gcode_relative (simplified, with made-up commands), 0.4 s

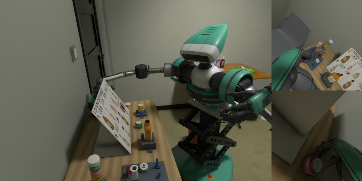R 737 -371 28, 25 -15 -96, 48 88 -1, 51, tips 15 14 124, 24 80 125, 7 80 125, -10 40 66, -21 39 60. L 398 339 305, 35 -87 -35, -88 -43 22, 96, tips 15 12 123, 21 -106 124, 4 -106 125, -13 -107 122, -28 -104 102. Base. Camera 950 651 623, -43 -80 -41, -86 50 -6

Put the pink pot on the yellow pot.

T1 G91 G1 X0.2 Y-0.1 Z-2.0 A0.0 B0.0 C0.0 S43.2
T1 M100 (thumb) 0.1 1.6 0.0
T1 M100 (index) -0.3 -3.8 -0.1
T1 M100 (middle) -0.1 -2.7 0.0
